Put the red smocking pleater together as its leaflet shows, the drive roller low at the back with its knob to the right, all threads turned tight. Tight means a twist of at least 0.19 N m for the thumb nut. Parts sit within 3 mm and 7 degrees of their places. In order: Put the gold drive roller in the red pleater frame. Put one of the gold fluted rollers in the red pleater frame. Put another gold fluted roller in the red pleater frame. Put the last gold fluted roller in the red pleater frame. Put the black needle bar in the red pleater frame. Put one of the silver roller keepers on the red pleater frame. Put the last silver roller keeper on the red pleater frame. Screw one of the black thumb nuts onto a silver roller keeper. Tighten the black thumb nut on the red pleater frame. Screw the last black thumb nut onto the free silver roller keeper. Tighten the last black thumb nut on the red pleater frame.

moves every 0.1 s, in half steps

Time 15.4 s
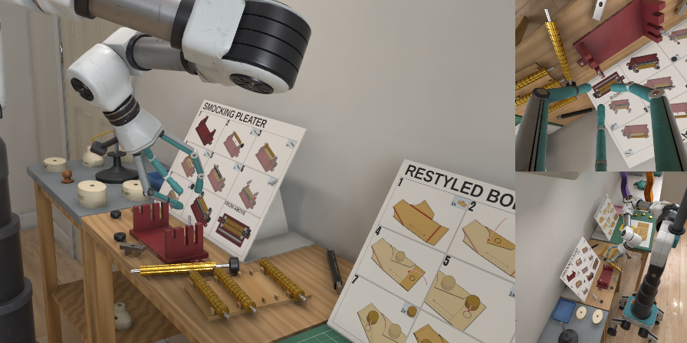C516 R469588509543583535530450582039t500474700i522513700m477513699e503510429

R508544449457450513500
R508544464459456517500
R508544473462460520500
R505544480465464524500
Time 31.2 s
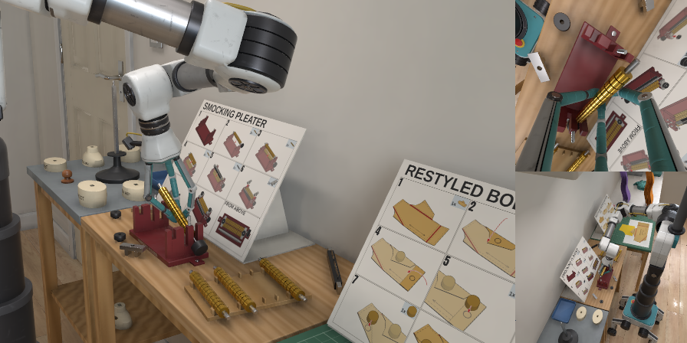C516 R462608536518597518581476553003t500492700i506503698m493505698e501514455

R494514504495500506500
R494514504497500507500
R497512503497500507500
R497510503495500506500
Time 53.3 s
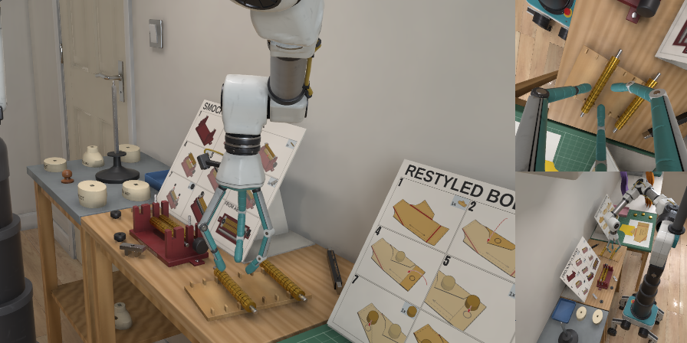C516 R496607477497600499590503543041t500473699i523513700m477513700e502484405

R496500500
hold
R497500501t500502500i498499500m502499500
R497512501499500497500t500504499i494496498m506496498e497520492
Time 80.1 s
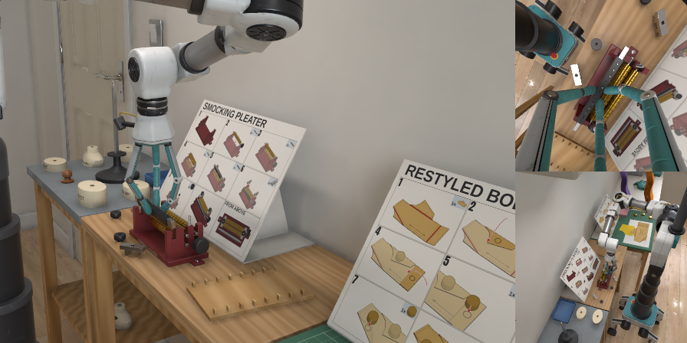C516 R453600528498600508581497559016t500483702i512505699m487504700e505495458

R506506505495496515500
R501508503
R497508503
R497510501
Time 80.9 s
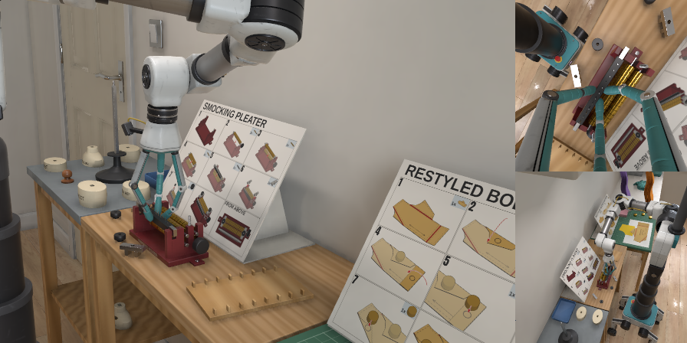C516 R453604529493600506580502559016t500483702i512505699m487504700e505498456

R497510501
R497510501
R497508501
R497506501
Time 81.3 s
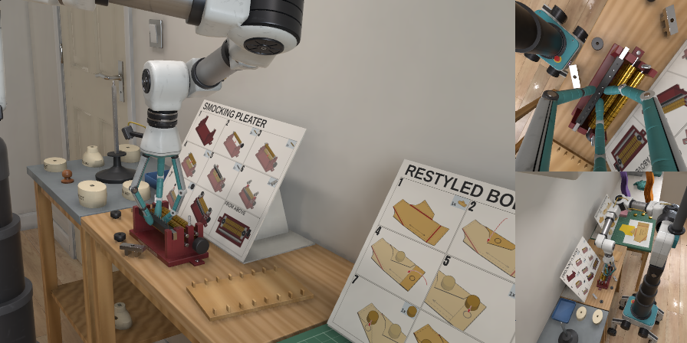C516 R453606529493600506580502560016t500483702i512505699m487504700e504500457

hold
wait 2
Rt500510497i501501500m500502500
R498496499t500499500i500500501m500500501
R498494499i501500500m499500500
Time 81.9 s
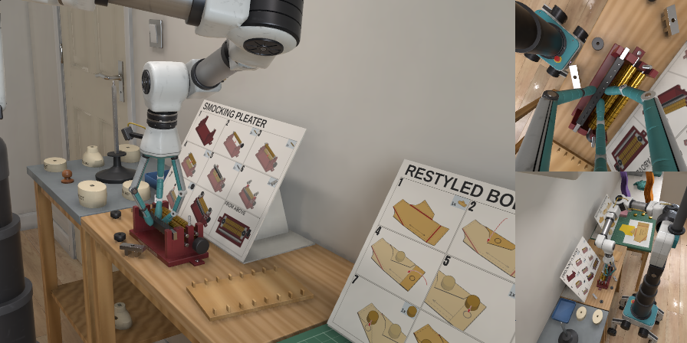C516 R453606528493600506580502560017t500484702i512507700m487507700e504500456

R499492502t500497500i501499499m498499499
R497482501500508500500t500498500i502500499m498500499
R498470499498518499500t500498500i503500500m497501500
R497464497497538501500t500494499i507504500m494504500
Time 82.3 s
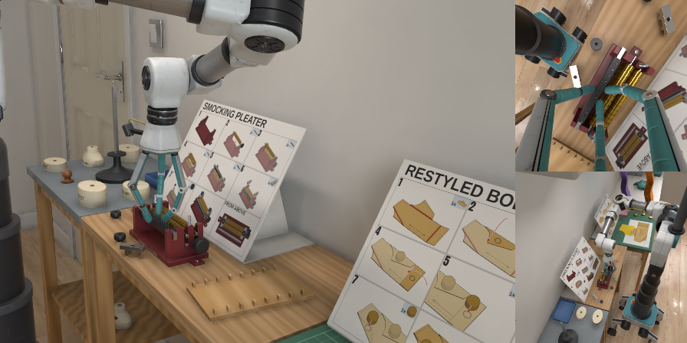C516 R453604528493600506583502556022t500480702i514507699m485506700e505499456

R494466495495558502500t500492498i510507500m491507500
R488472492492576503500t500495498i507505500m494505500e503492493
R484476486492588503500m497503500
R479480484493592501500m500501500
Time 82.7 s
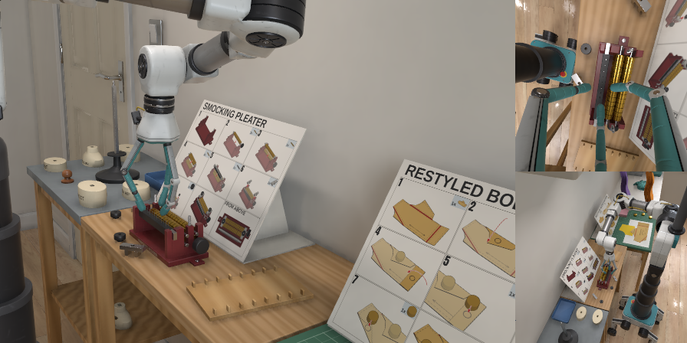C516 R452598527494600505599505516040t500473700i523513699m477512700e505497455

R478486481493594501500t500501500i500501500
R475492482493594501500
R475498482493596501500
R475502482493596501500
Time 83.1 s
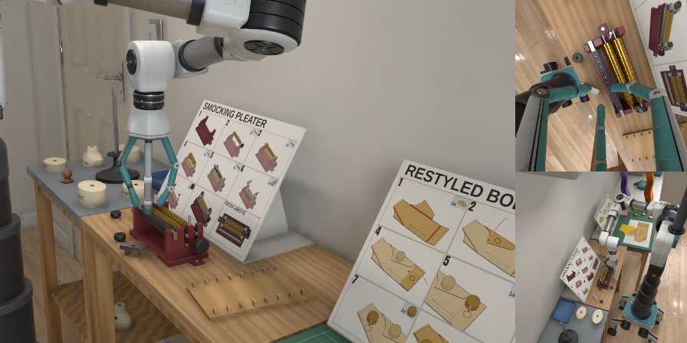C516 R448597523496600504591505458040t500474700i523513699m477513700e505500454

R475506482493596501500
R479508484494594499500
R478512486494594499500e492532498
R479518488495594498500
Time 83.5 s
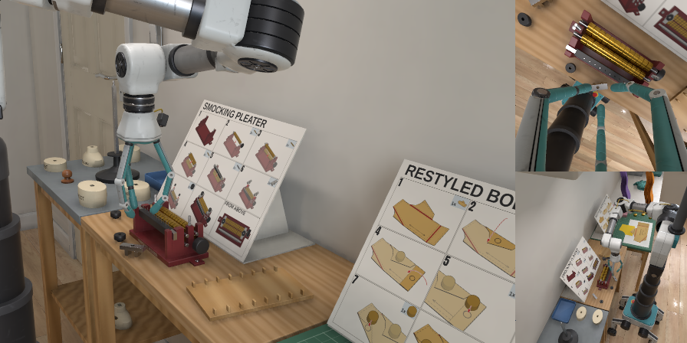C516 R445598520497600502552503415040t500474700i523513699m477513700e503507454

R481522489496594498500
R484526491496592498500
R490528493496586498500
R493528497496570498500
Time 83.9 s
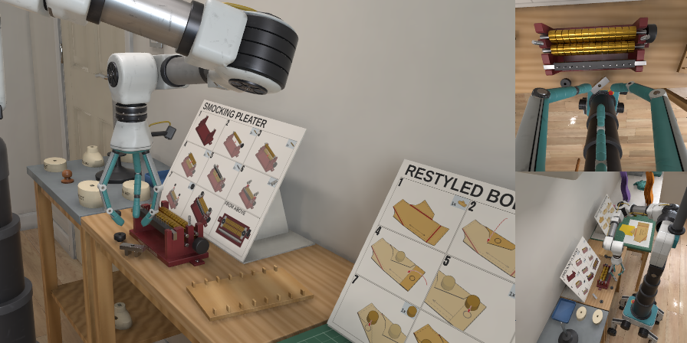C516 R442603518499600500497500400040t500474700i523513699m477513700e501515453

R494526499499554497500
R496516500499532497500
hold
hold
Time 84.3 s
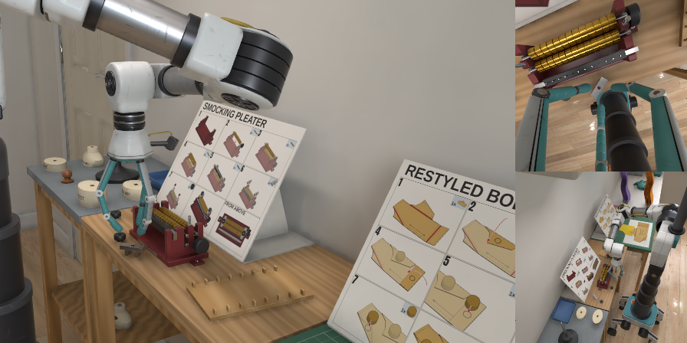C516 R442607517500600500473500404040t500474700i523513699m477513700e500519452

R497500501
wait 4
R497500501
hold
hold
hold
R494512499t500502500i498499500m502499500
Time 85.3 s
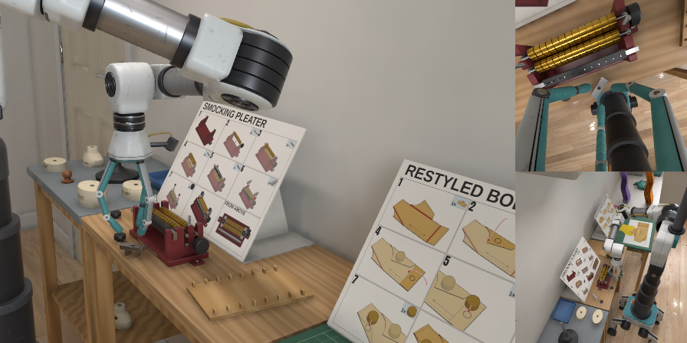C516 R442607517500600499473500404040t500474700i523513699m477513700e499519452

R491528500t500505499i494496499m506497499
R489544499t500502500i499499500m502499500
R493548501502500501500
R496542500
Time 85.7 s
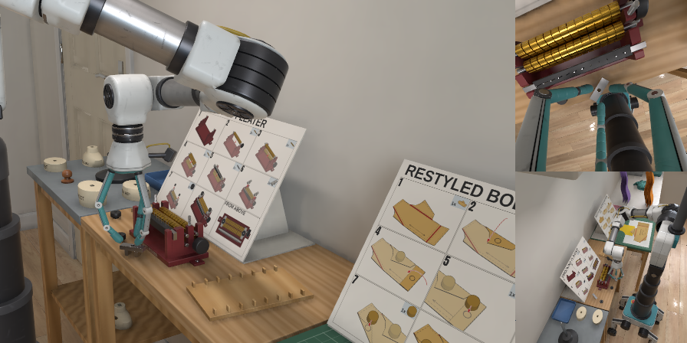C516 R441614517500600499473499404034t500477700i520512699m480511699e498523452

R497532501
R498518499
hold
R497500501
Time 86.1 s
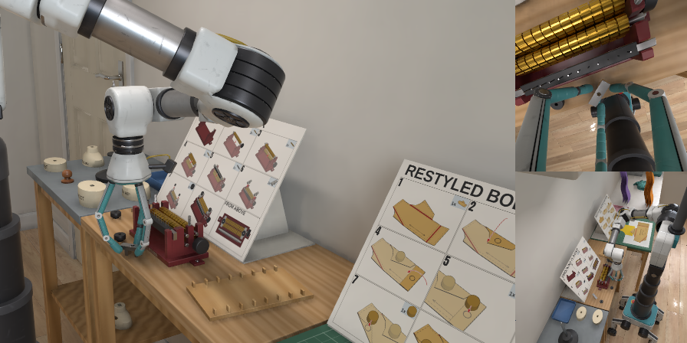C516 R441618517499600500473500404035t500476700i521512699m480512700e497525451

hold
hold
Rt500513500i494497500m505497500
hold
Rt500514499
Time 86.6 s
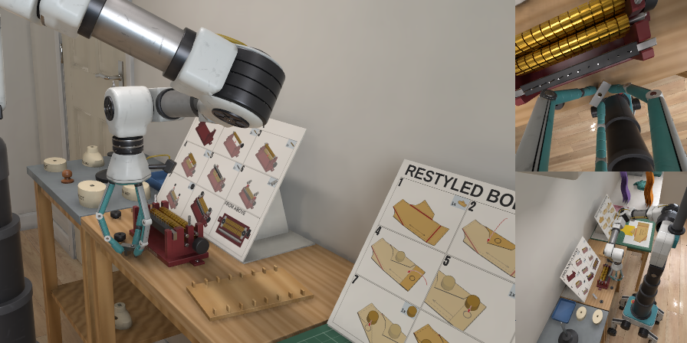C516 R441618517499600500473500404024t500485700i517511700m483511700e497525451

Rt500516497i497497500m504497500
Rt500516496i496494499m505495499
Ri495490499m506491498
Ri494485497m507486496
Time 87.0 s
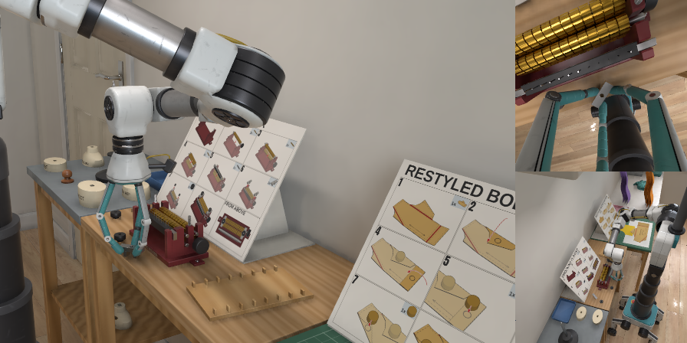C516 R441618517499600500473500404023t500489701i516513701m484513701e497525451

Ri493481496m508482495
Ri492479494m508480494
hold
hold
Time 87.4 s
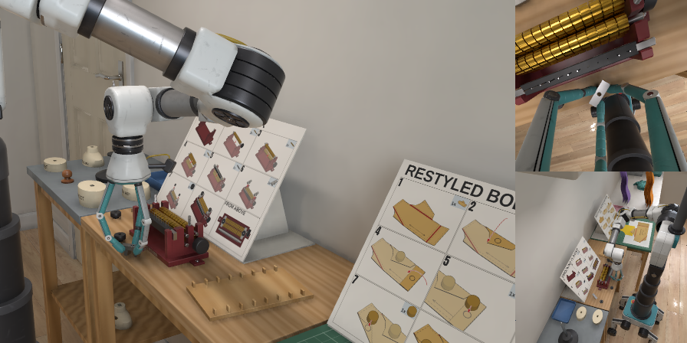C516 R441618517499600500473500404021t500484702i516507700m484508699e497525451

hold
R499498502
R499494502501500498500
R497480501503498497500e508484497
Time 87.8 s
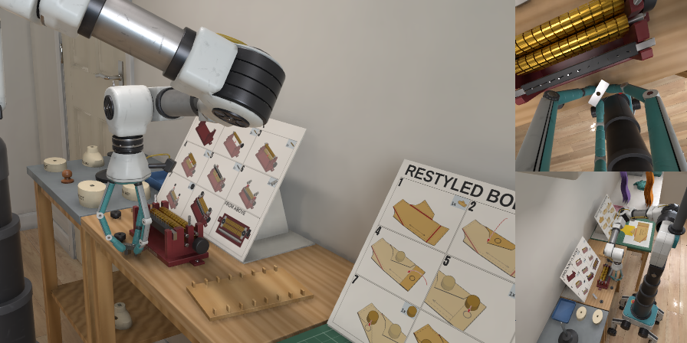C516 R441618517500600500473500404021t500483702i516506699m484507699e497525451

R498462499509494495500
R502446496517484492500
R507436494524474487500
R519428493527464484500
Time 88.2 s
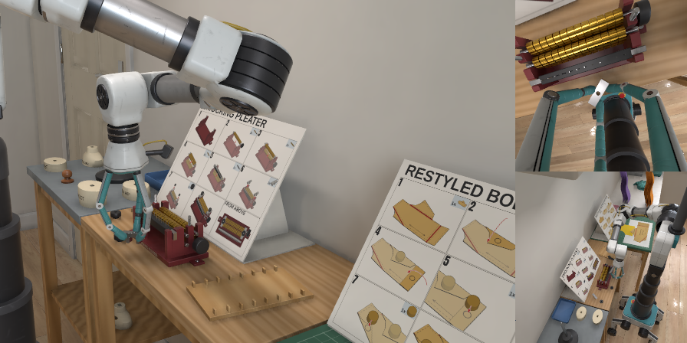C516 R442610517504599510481510402021t500483703i516506699m485506699e500520448

R532426493526456481500
R554424492517446481500e531408437
R574428492508438482500e529392432
R592442496494434489500
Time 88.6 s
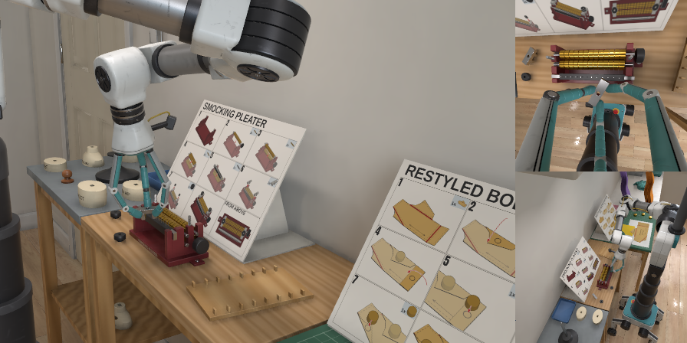C516 R451596517509597524515523404021t500483703i516506699m485506699e505505438

R597460498483438494500
R591484502474448504500
R577504504474456508500
R550522505476468509500
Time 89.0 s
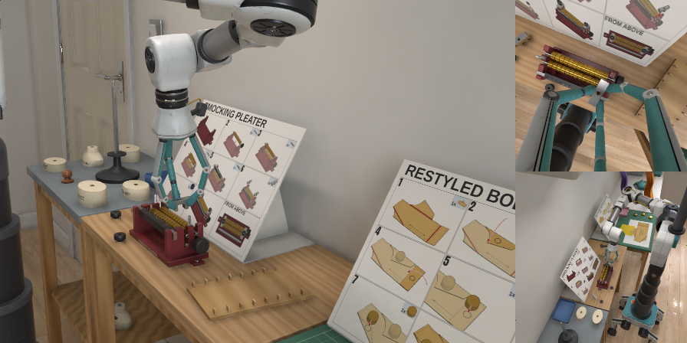C516 R468593516502599514547511412021t500483703i516506699m485506699e507492433

R529528504481478507500
R510522502489488504500
hold
hold
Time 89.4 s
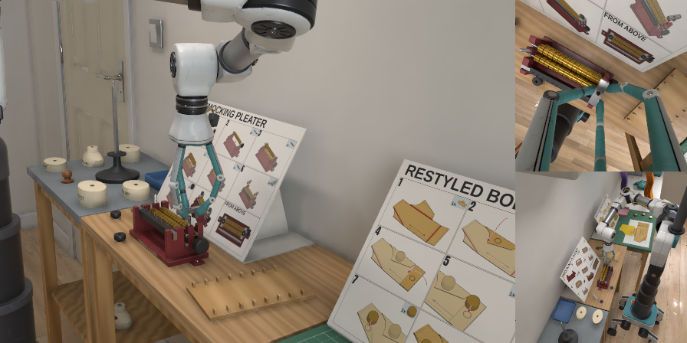C516 R471597516498600506555506417021t500483703i516506699m485506699e507493436

hold
hold
R496500498498502499500
R495502496497502501500
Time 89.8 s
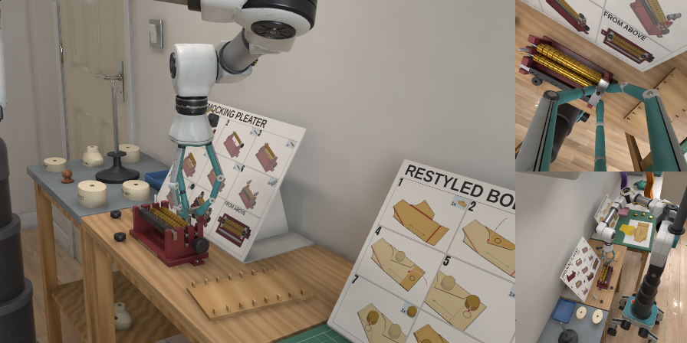C516 R471597516498600505555506417021t500483703i516506699m485506699e507493436

R495504496
hold
R498502499
R497502501
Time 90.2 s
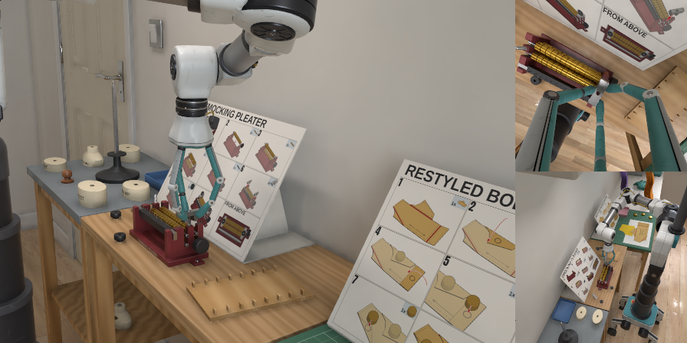C516 R471598515497600505554505416021t500483703i516506699m485506699e507494436

R497504501
hold
R497504501
R497506501
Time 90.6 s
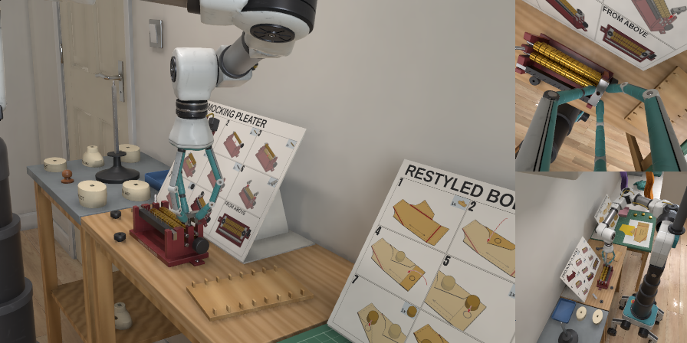C516 R471599515497600505554505416021t500483703i516506699m485506699e507494437

R497510501
R497510501
R497510501
R497508501
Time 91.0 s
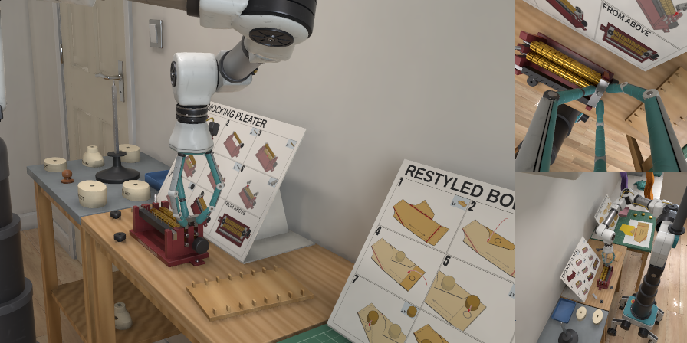C516 R471601515497600505554505416021t500483703i516506699m485506699e507495437

R497508501
R497508501
R498508499505500502500
R499506497510500507500
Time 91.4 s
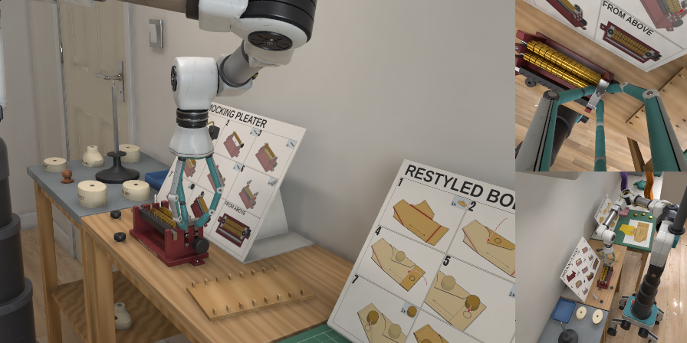C516 R471603515496600506554507416021t500483703i516506699m485506699e507497436

R499504497512500508500
R499502497510500507500
hold
hold
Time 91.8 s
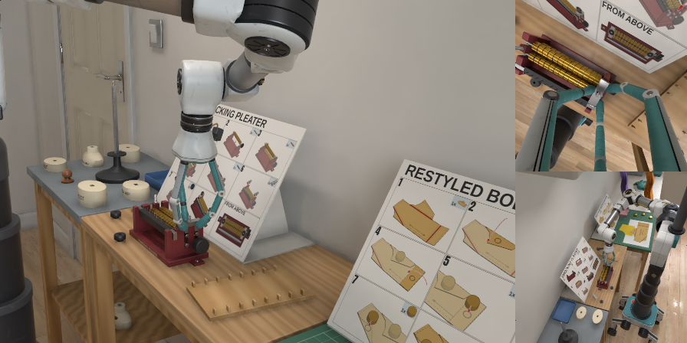C516 R471604515492599512554514417021t500483703i516506699m485506699e506498430

hold
R497500501t500514496i499503500m500502501
R497498501t500505499i500501500m500501500
R498496499t500499500i500499500m500499500
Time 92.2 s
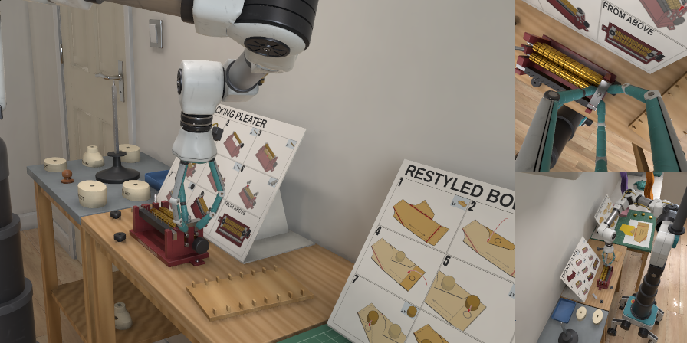C516 R471603515492599512554514417023t500484702i516509700m484509699e506498430

R499492497500500500500t500497500i501497500m499498499
R499474497504502500500t500497500i502498500m498498500e501480478
R496454500510504498500t500498500i503500500m497500500
R484444517520510496500t500495499i505503500m494503500
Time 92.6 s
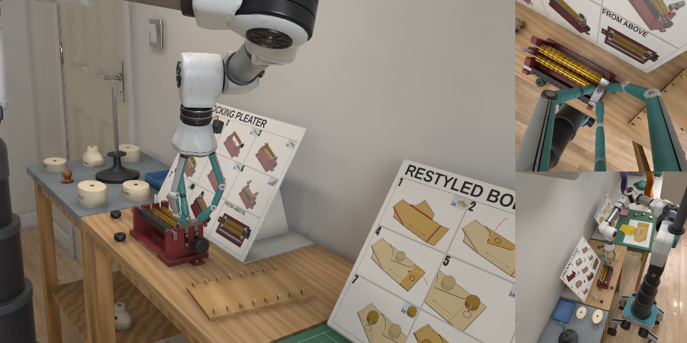C516 R471598515493599516553517417028t500479703i519507700m482508699e506495428

R466448540529514494500t500490498i508507500m491507500
R453462564536520494500t500493498i506506500
R443476582536524494500t500498498i502503500m497503500
R434490595532528497500i498500500m502500500
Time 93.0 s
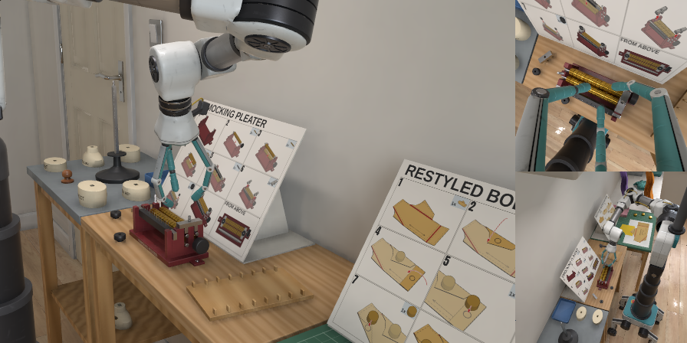C516 R464592528500593536543533416044t500472700i525513700m474514699e506497427

R429498606526530501500t500502499e495560583
R428504614515532505500e488562613
R429508617503532508500e480556636
R432514616489532510500e470544653
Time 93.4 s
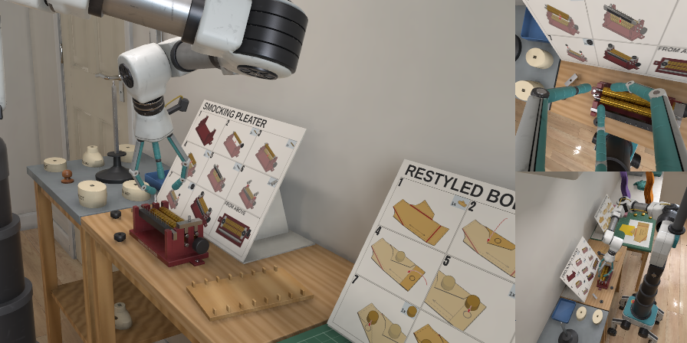C516 R452593548505590542524540412041t500473699i523513700m477513699e504507448

R434518611477530512500e455536660
R440522602469526510500
R446526594465522510500
R453530584463520509500
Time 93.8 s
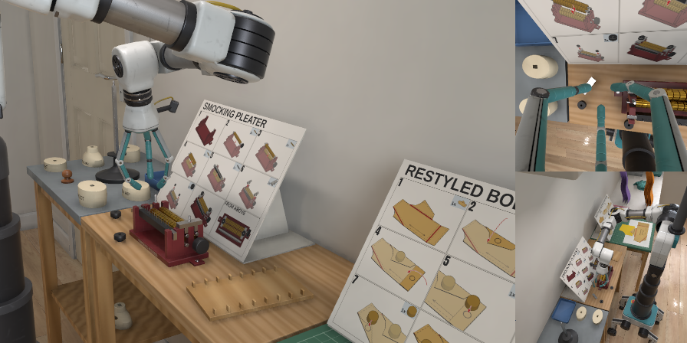C516 R441598565504597523507523403041t500473699i523513700m477513699e494513477

R458536573461518509500
R468542556465514508500
R478542538471510506500
R489530519483506503500
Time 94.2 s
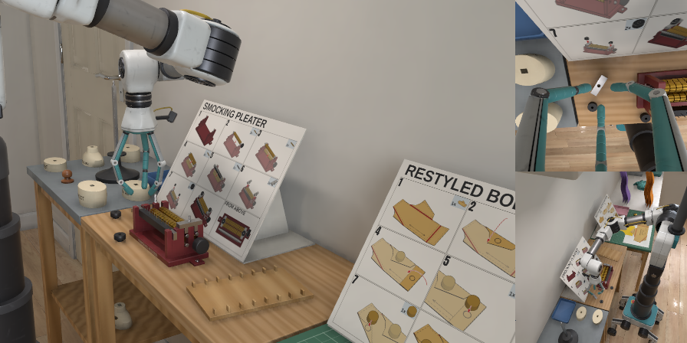C516 R436606574500600501498501400041t500473699i523513700m477513699e481517495

R495514506
hold
hold
hold
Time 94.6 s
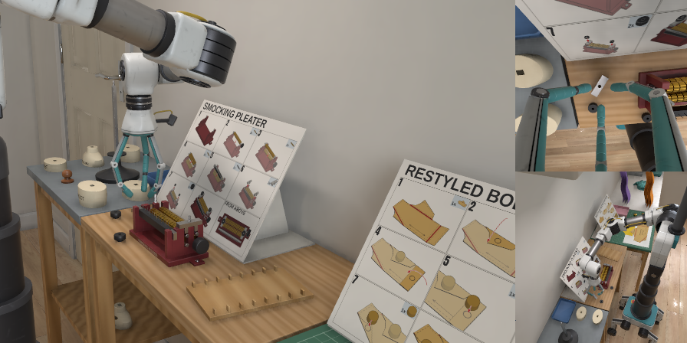C516 R436607574500600500497500400041t500473699i523513700m477513699e478518497

hold
R498514499t500502500i498499500m502499500
R496528498500502500500t500503499i495498498m504498499
R496544498t500511497i486492495m513492496
R497546501t500501500i498499500m501500500
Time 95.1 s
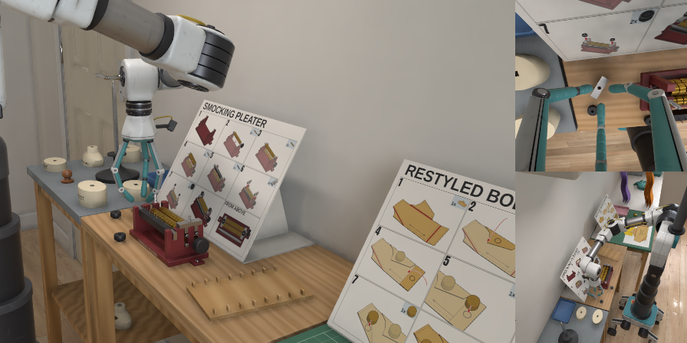C516 R435611574500600500497500400028t500479698i516509697m482510698e477521497

R497542501t500506499i493496499m507496499
R497532501t500495502i507504503m494503503
R498518499
Ri508504502
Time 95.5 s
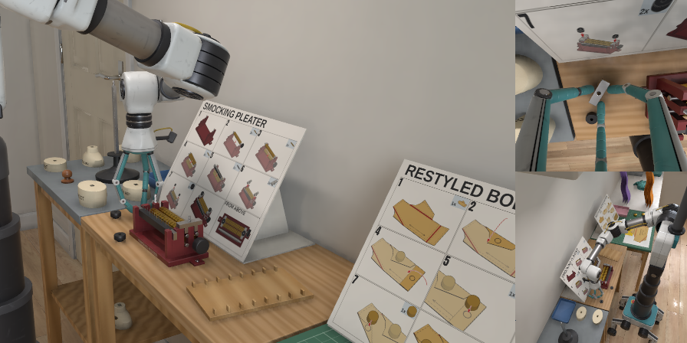C516 R435618574500600500497500400031t500477699i518511699m481511699e476524497

Ri503502500
hold
hold
Rt500512500i494497500m505497500
